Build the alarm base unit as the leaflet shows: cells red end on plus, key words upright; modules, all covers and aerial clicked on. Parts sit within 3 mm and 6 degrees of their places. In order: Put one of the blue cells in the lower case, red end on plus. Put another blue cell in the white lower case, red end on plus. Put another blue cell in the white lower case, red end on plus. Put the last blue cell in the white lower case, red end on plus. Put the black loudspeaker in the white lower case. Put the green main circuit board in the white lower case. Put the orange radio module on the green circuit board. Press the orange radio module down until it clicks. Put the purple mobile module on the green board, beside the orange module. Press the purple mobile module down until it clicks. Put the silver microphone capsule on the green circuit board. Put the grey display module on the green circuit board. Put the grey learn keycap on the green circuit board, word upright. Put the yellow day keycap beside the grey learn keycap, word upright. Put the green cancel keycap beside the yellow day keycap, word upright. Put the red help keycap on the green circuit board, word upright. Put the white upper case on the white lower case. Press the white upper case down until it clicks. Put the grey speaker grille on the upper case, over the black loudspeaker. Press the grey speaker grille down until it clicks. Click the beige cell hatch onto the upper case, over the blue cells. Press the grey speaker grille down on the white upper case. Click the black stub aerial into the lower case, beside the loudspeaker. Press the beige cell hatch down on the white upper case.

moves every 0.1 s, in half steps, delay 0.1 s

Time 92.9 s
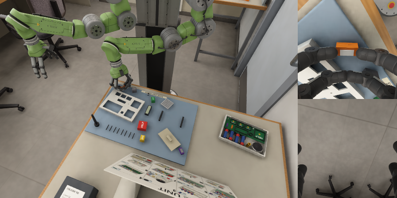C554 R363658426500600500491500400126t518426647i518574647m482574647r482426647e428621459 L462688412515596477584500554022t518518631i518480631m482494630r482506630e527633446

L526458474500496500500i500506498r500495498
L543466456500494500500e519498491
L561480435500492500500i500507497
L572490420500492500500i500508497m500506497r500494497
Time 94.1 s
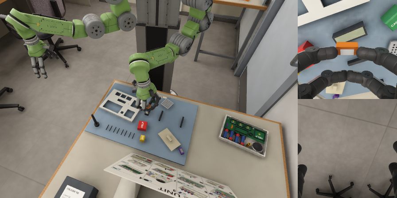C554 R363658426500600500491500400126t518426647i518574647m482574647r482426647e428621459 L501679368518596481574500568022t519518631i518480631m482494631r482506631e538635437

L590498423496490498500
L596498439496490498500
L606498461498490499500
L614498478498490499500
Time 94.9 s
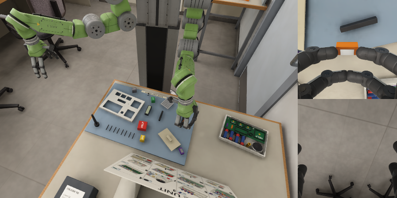C554 R363658426500600500491500400126t518426647i518574647m482574647r482426647e428621459 L545679348521596483562500578022t519518631i518480631m482494631r482506631e548637432

L623500497499488497500
L623500499501488498500
L623498499501490498500
L621500498499490497500
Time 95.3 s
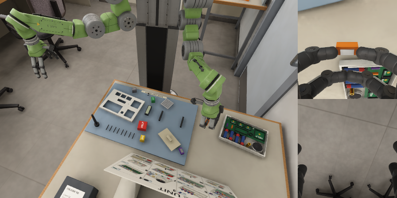C554 R363658426500600500491500400126t518426647i518574647m482574647r482426647e428621459 L572679347522596485556500583022t519518631i518480631m482494631r482506631e553639431

L613504497498490499500
L597508497498492499500
L571516498499494497500
L546520500499496497500
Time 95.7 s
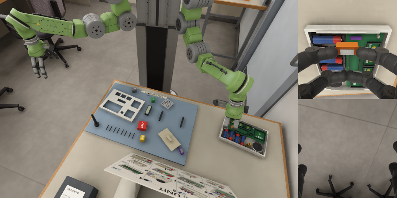C554 R363658426500600500491500400126t518426647i518574647m482574647r482426647e428620459 L596680347522596486550501586022t519518631i518480631m482494631r482506631e560639426

L523518501
L506514501t499494497i501509496m500508496r500492496
L500508500t499495498i501506497m500505497r500495497
Lt500496498i501506497
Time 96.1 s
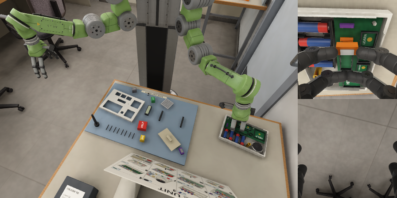C554 R363658426500600500491500400126t518426647i518574647m482574647r482426647e428621459 L602684346524596486549500587022t519518631i518480631m482494631r482506631e562640426

Li501506497
Li501506497
Li501506498r500495498
L499500502504498502500i501506498
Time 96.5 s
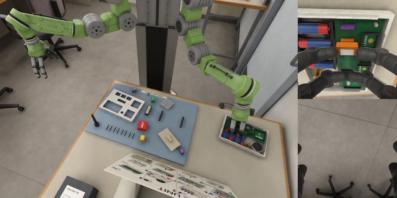C554 R363658426500600500491500400126t518426647i518574647m482574647r482426647e428621459 L602684346524596486549500587022t519518632i518480631m482494631r482506631e562641426

L499500502505498504500i501506498
L499506502505498504500i501506497r500495497
L501512503505496504500i501506497
L501512503i502506497
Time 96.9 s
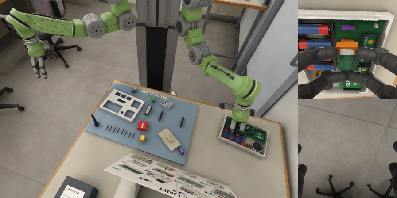C554 R363658426500600500491500400126t518426647i518574647m482574647r482426647e428621459 L602685346522597489548499588022t519518631i518480631m482494631r482506631e562640424

L502510501502500501500t500497498i501505498m500504498r500496498
L501506503t500499499i500502499m500501499r500499499
L501502503t500501500i500499500m500499500r500501500
Lt500502500i500498500m500499500r500501500
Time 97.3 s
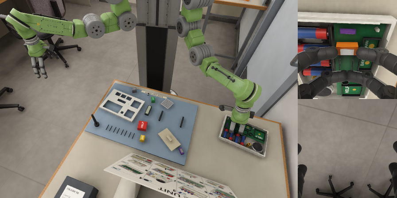C554 R363658426500600500491500400126t518426647i518574647m482574647r482426647e428621459 L602687346521597492547498588022t519518631i518480631m482494631r482506631e563640423

Li500497500m500498500r500502500
L500500500t500504500i500495500m500493500r500507500
Lt500507500i500491499m500484499r500516499
Lt500504499i500494499
